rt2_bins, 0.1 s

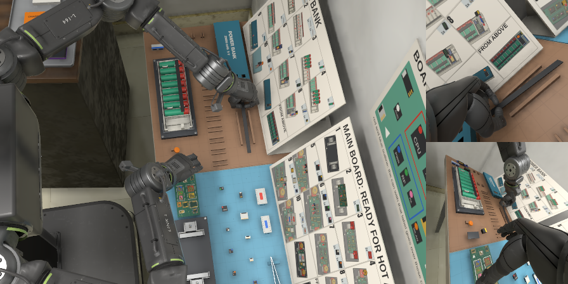R 412 27 936, 0 0 -100, 76 65 0, 81, tips 13 -10 103, 18 89 104, 3 90 105, -10 90 102, -24 88 86. L 620 226 861, -3 0 -100, -100 4 3, 1, tips 14 -29 90, 16 -48 91, 6 -37 54, -8 -35 48, -18 -35 44. Base. Camera 417 -417 2140, 7 39 -92, 99 -16 1

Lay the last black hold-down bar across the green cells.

0 128 128 128 128 128 128 0 128 128 128 128 128 128 128 128 128 128 128 128 128 128 128 127 128 131 128 128 128 255 128 128 128 128 128 128 128 128 128 128 128 128 128 128 128 128 128 128
